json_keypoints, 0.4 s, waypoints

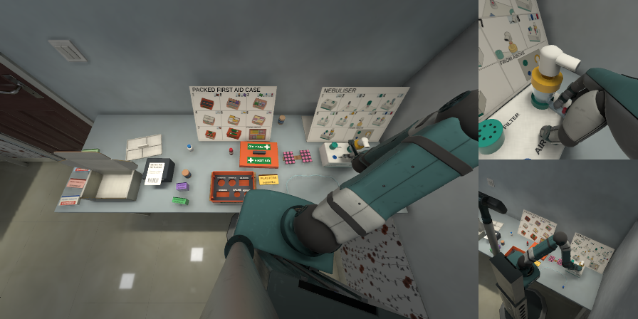R 490 -245 97, 41 19 -89, 43 -90 0, 21, tips 15 21 124, 16 72 125, 6 43 75. Base. Camera -4 190 822, 39 12 -92, 29 -96 0
{"arm": {"points": [441.1, -267.8, 203.6, 481.4, -225.9, 96.7, 499.2, -263.1, 96.7], "thumb": [15.3, 21.2, 124.1], "index": [15.7, 71.6, 125.2], "middle": [6.3, 43.5, 74.6]}, "base": [0.0, 0.0, 0.000]}

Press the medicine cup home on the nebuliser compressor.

{"arm": {"points": [441.9, -269.7, 201.7, 482.1, -227.8, 94.7, 499.8, -265.0, 94.7], "thumb": [15.4, 20.9, 124.1], "index": [14.6, 73.8, 125.9], "middle": [6.5, 43.0, 74.3]}, "base": [0.1, 0.0, 0.001]}
